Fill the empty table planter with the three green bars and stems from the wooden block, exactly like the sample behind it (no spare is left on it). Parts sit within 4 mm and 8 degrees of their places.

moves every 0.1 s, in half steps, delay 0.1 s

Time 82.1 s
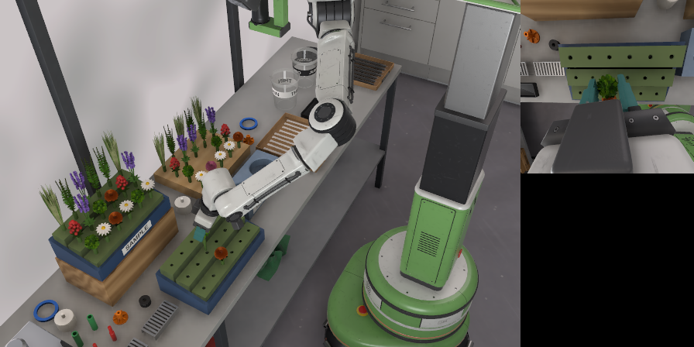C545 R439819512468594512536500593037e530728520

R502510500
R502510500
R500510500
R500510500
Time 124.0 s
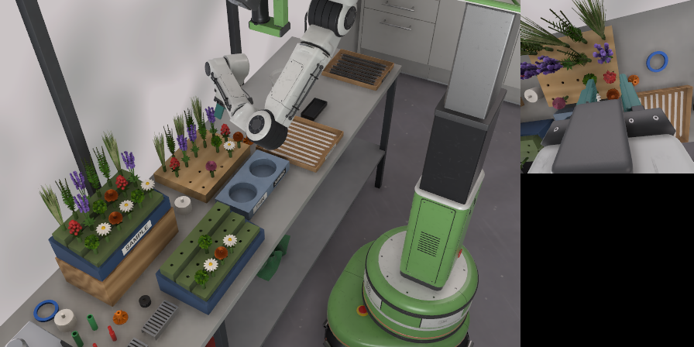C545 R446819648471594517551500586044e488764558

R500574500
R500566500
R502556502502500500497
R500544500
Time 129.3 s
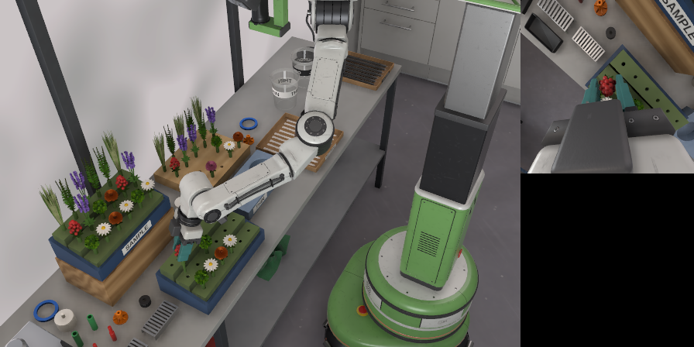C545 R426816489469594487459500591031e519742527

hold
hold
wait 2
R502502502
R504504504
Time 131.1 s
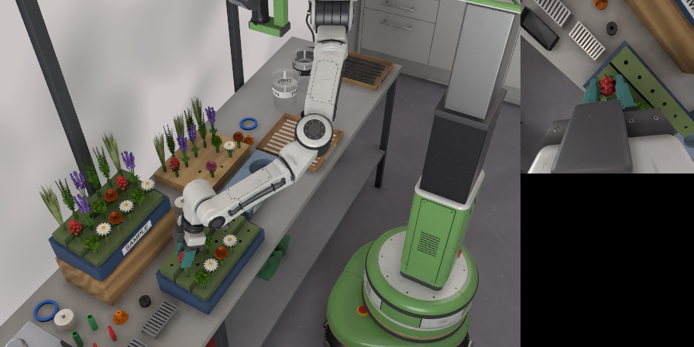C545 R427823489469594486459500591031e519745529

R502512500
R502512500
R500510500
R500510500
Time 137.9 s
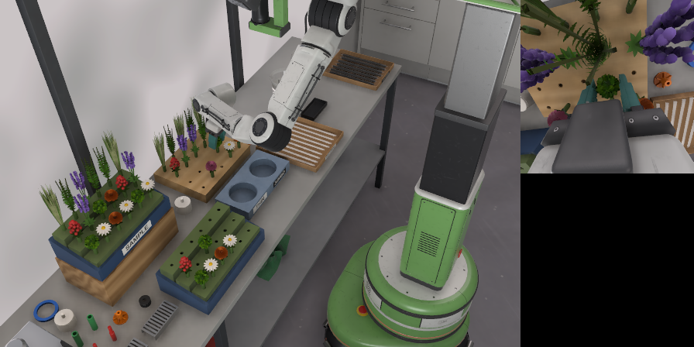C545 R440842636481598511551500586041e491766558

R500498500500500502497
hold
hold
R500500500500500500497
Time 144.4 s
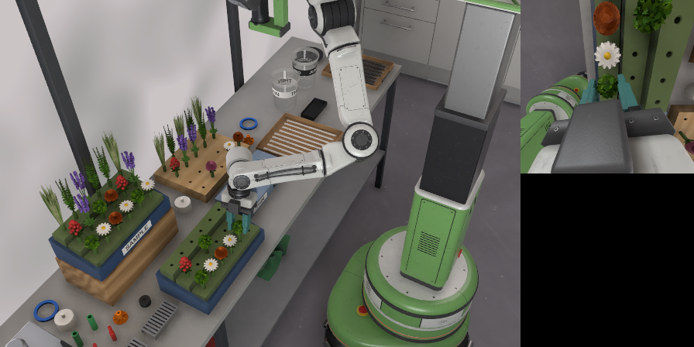C545 R464833525492597479407500536038e551761538

R502512500
R502510500
R500510500500498500513
hold
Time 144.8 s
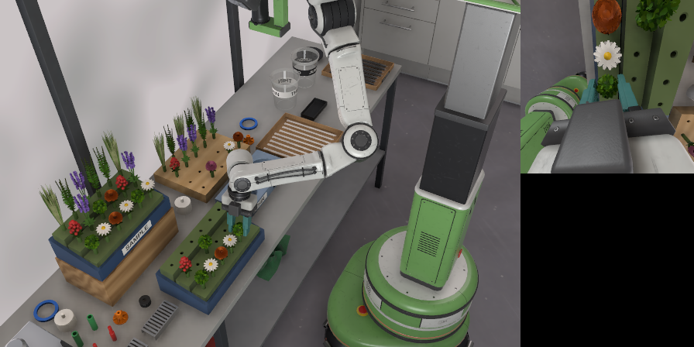C545 R464835525492597479407500536038e551762539

hold
hold
hold
hold
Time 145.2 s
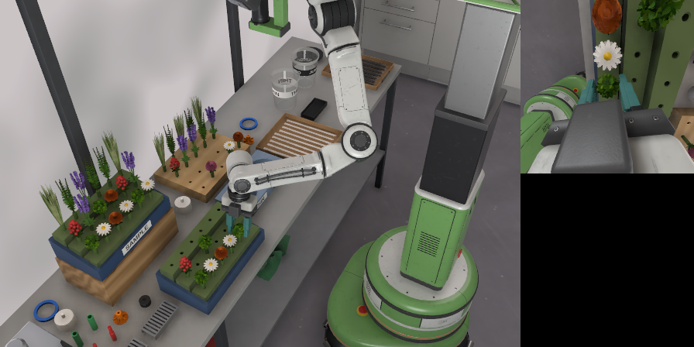C545 R464836525492597479406500535046e550762539

hold
hold
hold
R500474500
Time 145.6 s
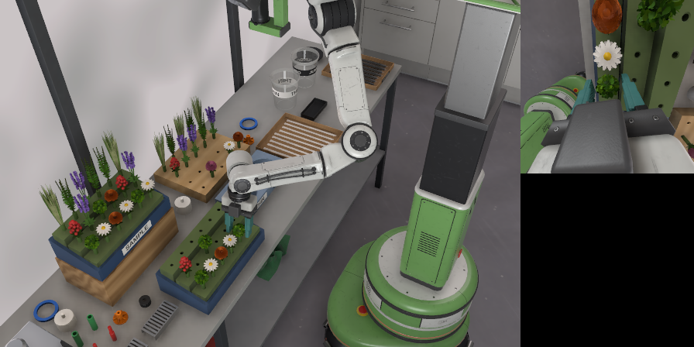C545 R464836525492597479406500535051e550762539

R498448504500502500500
R492432521500504502500e502476482
R483436544498506502500
R469462572498508500500
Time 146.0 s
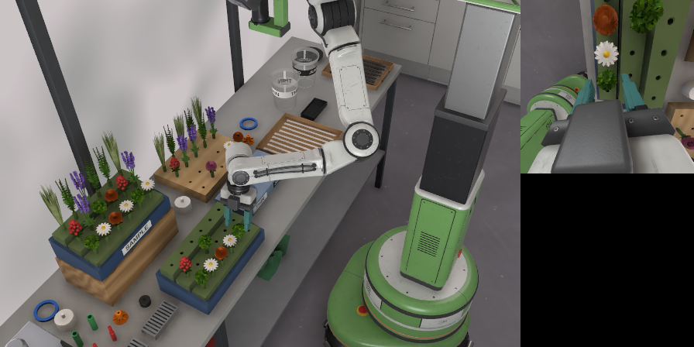C545 R463827527491597479407500536051e551759537

R462492593498512500500
R459508605496514500500
R463508607496512502500
R468508610496512502500e448524518
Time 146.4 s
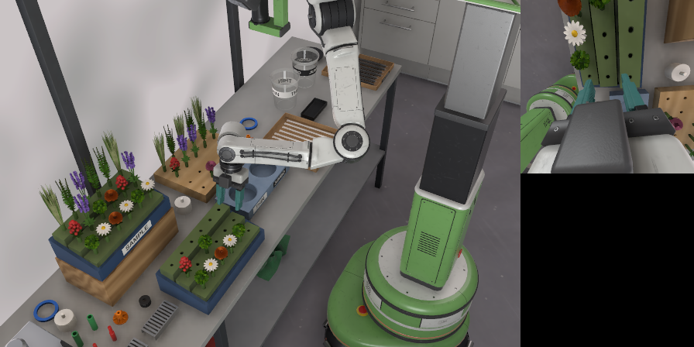C545 R456823544489597478410500543051e544762538

R472510610498514502500
R476510611498514502500
R480508611496514502500
R486508612496514502500
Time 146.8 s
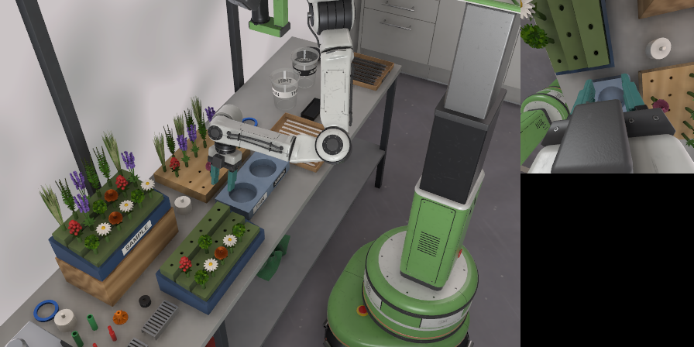C545 R450825567485596477414499552051e533767542

R490508612496514502500
R494508613498514502500
R498508613498514502500
R504510612496514502500e451526548
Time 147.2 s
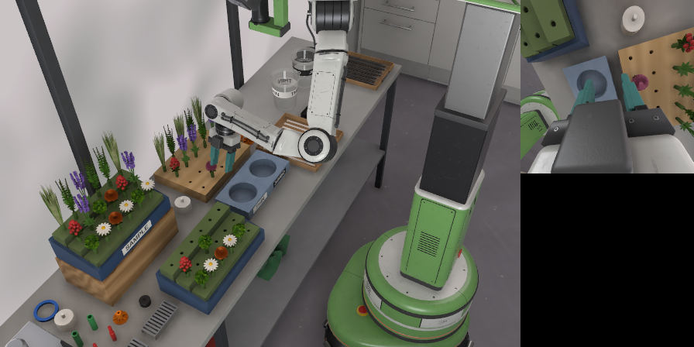C545 R448827590482595476420500560051e523773550

R508510614496514502500
R512508613498512502500
R513508605498512502500
R513512585498510502500
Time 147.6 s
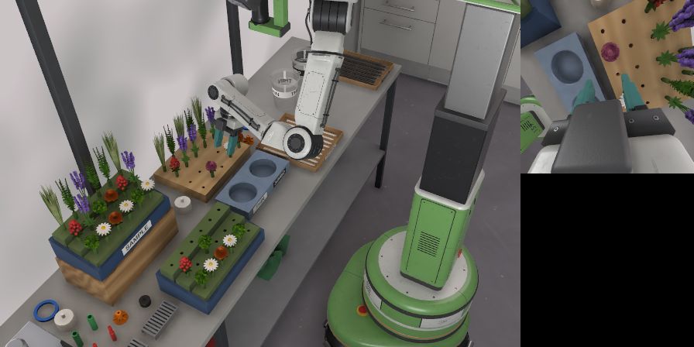C545 R449829614478595476426500567051e513779562

R510516559498508502500
R505512532
hold
hold
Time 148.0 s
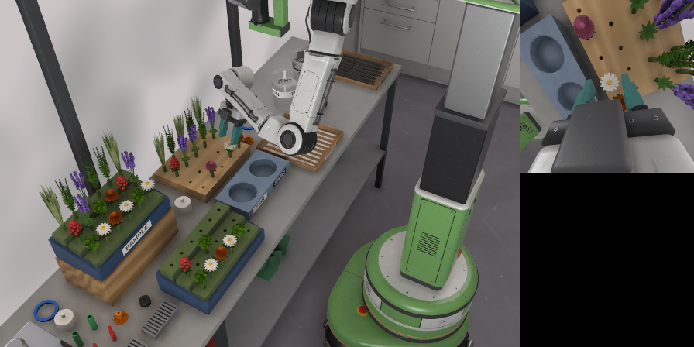C545 R452832627475594476430500571051e510783570

hold
R500518498
R500538498500500500497
R500544498
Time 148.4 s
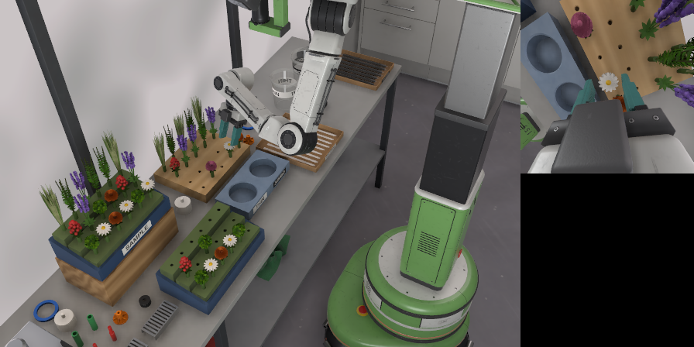C545 R451833627475594476430500572051e510783570

R500538500
R500522500
R500508500500500500497
hold
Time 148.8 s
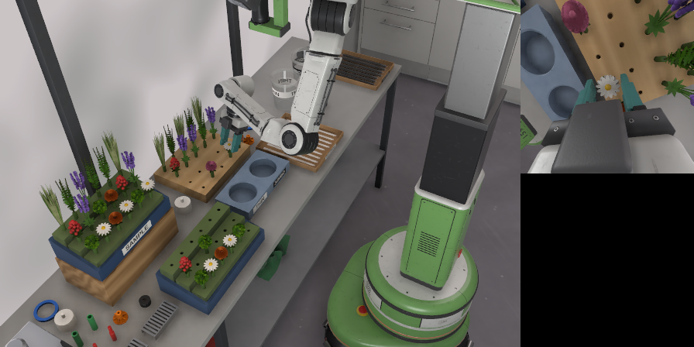C545 R451841627475594476430500571045e511784571

R500498500500500500497
hold
R502498500500500500497
R500500500
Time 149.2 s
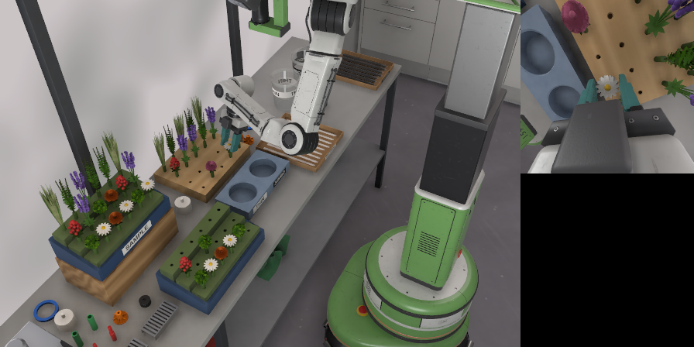C545 R451841627475594476430500571041e511784571

R500500500
R500500500500500500497
hold
hold
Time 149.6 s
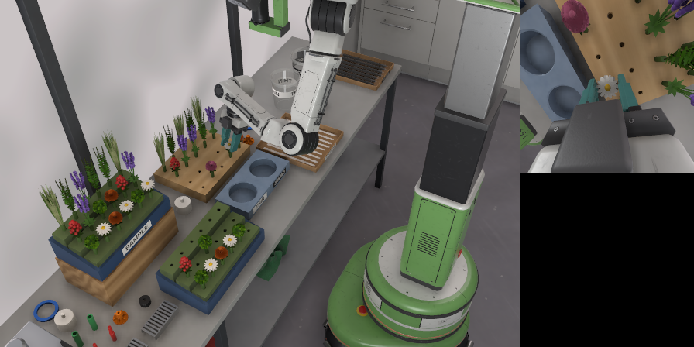C545 R451841627475594476430500571038e511784571

R500474500500500500497
R502448498
R507428487500498500500
R517424470500494500500
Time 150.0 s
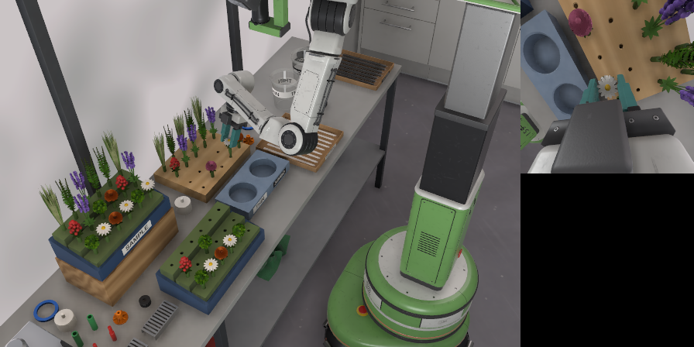C545 R452836627475594476430500571036e511783570

R532444442500486500500
R543470417500480500497
R548484402500478500500
R547488398500478498500
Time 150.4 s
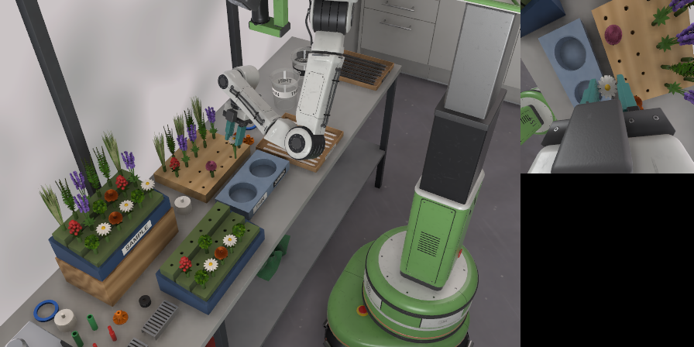C545 R458824613478594474423499564035e516779561

R543488397500476498500
R539488395500476500500
R533488394500476500500
R529488392500476498500
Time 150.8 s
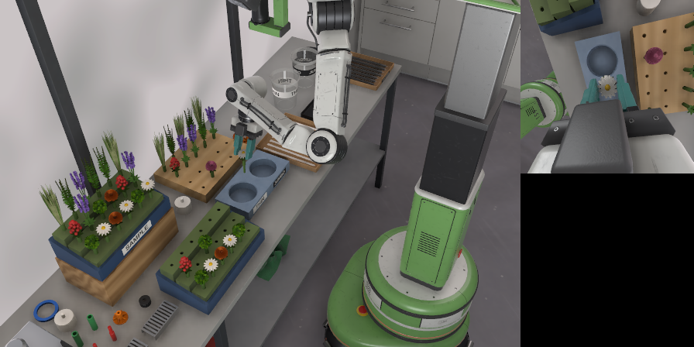C545 R467821592482594471414499550034e530772547

R522486391500476498500
R519486391498478500500
R512484390498478500500
R508482390500478500500
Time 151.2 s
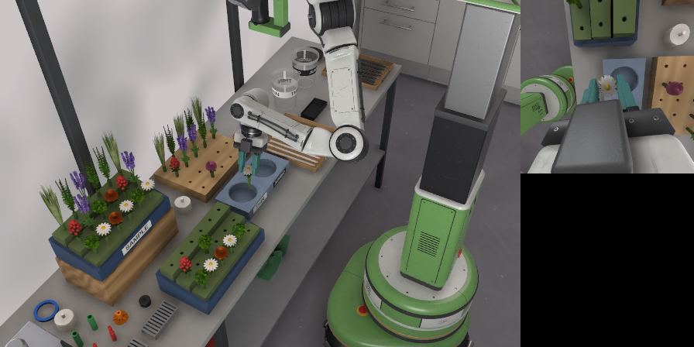C545 R471819572487594468407500537034e544763539

R502486391500476500500
R498492392500476500500
R495502394500478500500
R491510400500480500500
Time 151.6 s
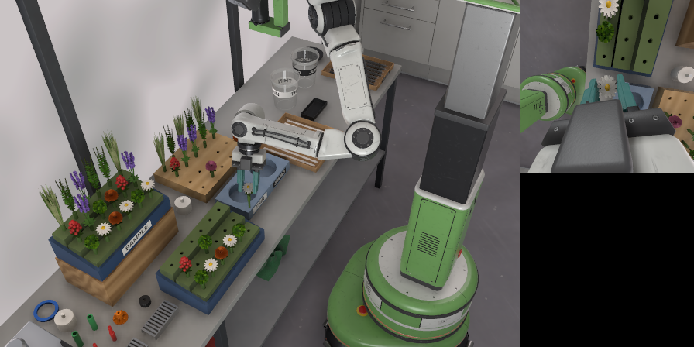C545 R472816547493594467402500519034e553758536

R492526428498486500500
R496534458498492500500e498502500
R498526484
hold
